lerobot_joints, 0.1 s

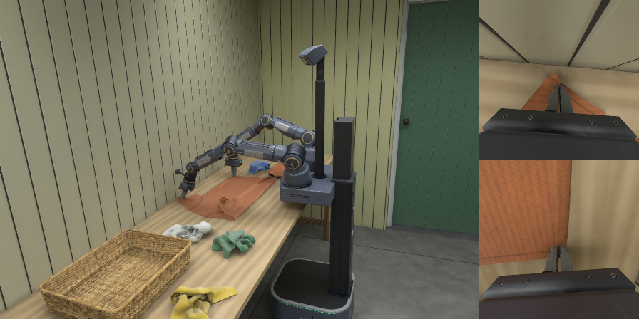R joints 10 70 4 52 -28 56 -84, 641 -266 815, 1 0 -100, 100 -1 1, 5. L joints 5 79 0 40 -28 36 10, 763 220 820, 43 0 -90, 0 -100 0, 2. Torso joints 570. Base. Camera -396 1872 1612, 40 -87 -28, -91 -40 -5
{"right_j1.pos": 10.4, "right_j2.pos": 70.2, "right_j3.pos": 3.5, "right_j4.pos": 52.5, "right_j5.pos": -27.7, "right_j6.pos": 56.2, "right_j7.pos": -83.8, "right_grip.pos": 4, "left_j1.pos": 5.0, "left_j2.pos": 79.0, "left_j3.pos": 0.3, "left_j4.pos": 39.8, "left_j5.pos": -28.1, "left_j6.pos": 36.1, "left_j7.pos": 9.8, "left_grip.pos": 2, "t1.pos": 570.3, "forward.pos": 0.0, "left.pos": 0.0, "turn_left.pos": 0.0}

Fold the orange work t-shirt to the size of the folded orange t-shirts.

{"right_j1.pos": 10.6, "right_j2.pos": 67.6, "right_j3.pos": 3.4, "right_j4.pos": 57.2, "right_j5.pos": -28.2, "right_j6.pos": 52.2, "right_j7.pos": -82.8, "right_grip.pos": 0, "left_j1.pos": 3.8, "left_j2.pos": 73.3, "left_j3.pos": -1.4, "left_j4.pos": 48.6, "left_j5.pos": -28.8, "left_j6.pos": 31.7, "left_j7.pos": 12.5, "left_grip.pos": 2, "t1.pos": 570.3, "forward.pos": 0.2, "left.pos": 0.0, "turn_left.pos": 0.0}
